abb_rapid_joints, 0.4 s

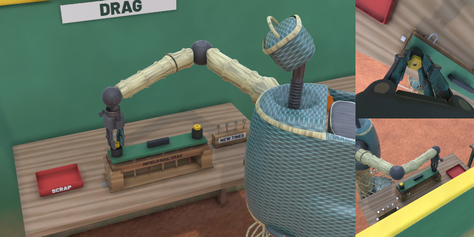R joints 102 36 72 94 -80 -79 -88, 800 -129 979, -1 0 -100, -59 -80 0, 31. Torso joints 670. Camera 27 1431 2116, 25 -82 -51, -96 -29 0
MoveAbsJ [102.3,35.8,71.8,93.8,-80.3,-78.6,-88.1], vmax, fine, tool0;
g_MoveTo 31.5;
Set_torso [669.6];

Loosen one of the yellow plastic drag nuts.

MoveAbsJ [100.9,36.1,73.6,93.6,-81.0,-79.8,-134.5], vmax, fine, tool0;
g_MoveTo 21.8;
